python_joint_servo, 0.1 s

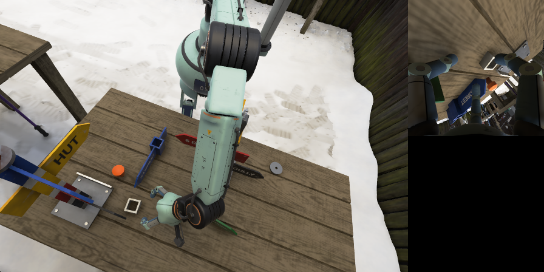R joints 3 65 66 -43 54 127, 575 -175 54, -9 -55 -83, -15 -82 56, 72, tips 0 -44 147, 38 22 147, -38 22 146. Torso joints 276. Base. Camera 674 -98 727, -51 10 -86, -1 99 13
arm.servo_j([0.058, 1.131, 1.155, -0.743, 0.945, 2.211])
arm.gripper.move(0.072)
arm.move_thumb(0.000, -0.044, 0.147)
arm.move_index(0.038, 0.022, 0.147)
arm.move_middle(-0.038, 0.022, 0.146)
torso.move(0.276)
base.move(0.000, 0.000, 0.000)

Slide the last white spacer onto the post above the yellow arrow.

arm.gripper.move(0.064)
arm.move_thumb(0.000, -0.029, 0.150)
arm.move_index(0.038, 0.022, 0.146)
